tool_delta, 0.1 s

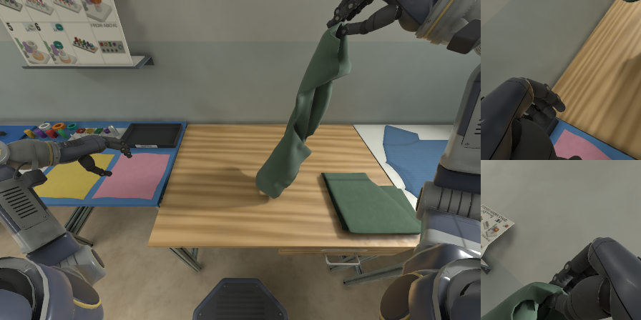R 194 80 434, -60 56 57, -41 -83 38, 1, tips 15 36 126, 22 51 126, 1 52 126, -13 47 122, -28 49 110. L -380 405 340, 17 96 22, -58 28 -77, 60, tips 15 -9 124, 21 -84 125, 4 -84 125, -13 -84 122, -28 -87 109. Base. Head 0 49. Camera 776, 0 75 66, 100 0 0

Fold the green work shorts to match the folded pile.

R498499497500500500499t505541479i496478489m503489494r500499500l500500500 L498507496498499499499t500500500i500500500r500501500l500500500 B500500500 E500500
